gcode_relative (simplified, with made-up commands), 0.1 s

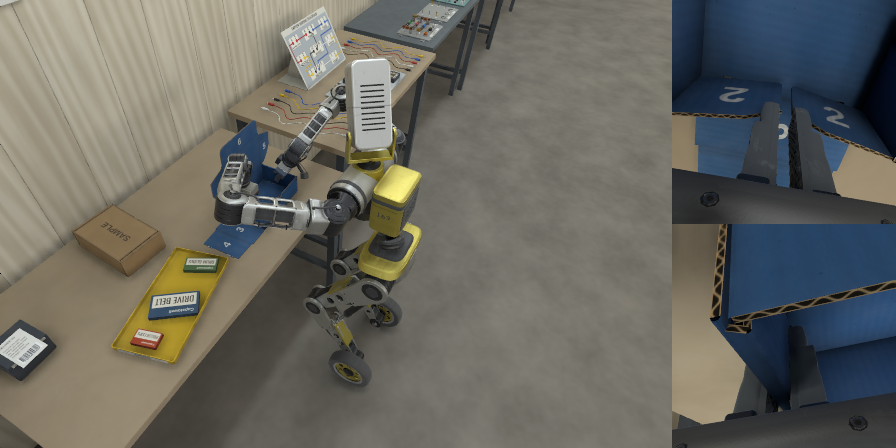R 455 -76 42, 47 1 -88, -4 100 -1, 9. L 444 161 75, 1 -1 -100, -100 -4 -1, 9. Base. Camera -373 1042 1199, 31 -62 -72, -88 -47 3

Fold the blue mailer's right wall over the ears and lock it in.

T1 G91 G1 X0.1 Y0.2 Z-3.9 A-0.1 B0.1 C-0.1 S8.4
T2 G91 G1 X-0.1 Y0.0 Z0.0 A-0.1 B-0.2 C0.0 S12.0
